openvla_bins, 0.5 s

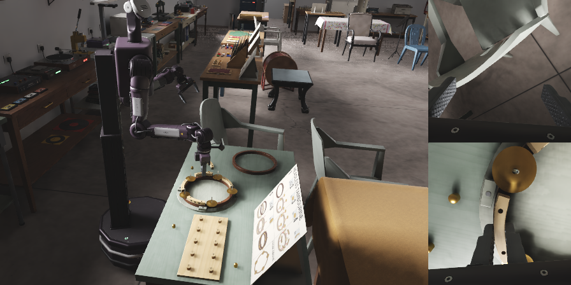R -54 152 1746, -4 89 45, 19 45 -87, 13. L -155 -316 2343, 39 70 60, -70 65 -30, 110. Base. Camera 973, 3 -89 -45

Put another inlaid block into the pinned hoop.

128 133 131 128 128 128 1 128 128 128 128 128 128 255 128 128 128
